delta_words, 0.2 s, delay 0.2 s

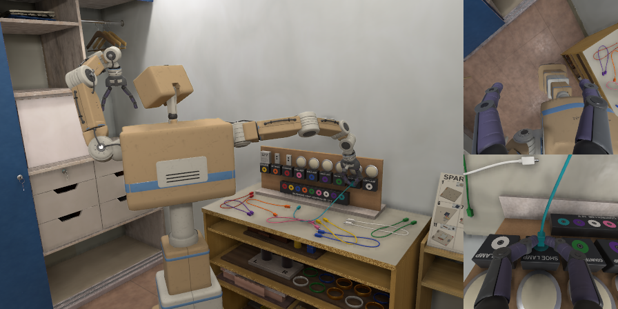R 567 581 1705, 21 94 26, -79 0 62, 6, tips 0 -11 145, 0 12 146. L -529 152 1686, -4 99 15, 95 -1 30, 126, tips 0 75 146, 0 -74 147. Base. Camera 741, -1 23 97, 100 5 0

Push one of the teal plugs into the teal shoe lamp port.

R right 3 down 1 away 5 tipaway 0 close 6t500524487i500463477 L right 0
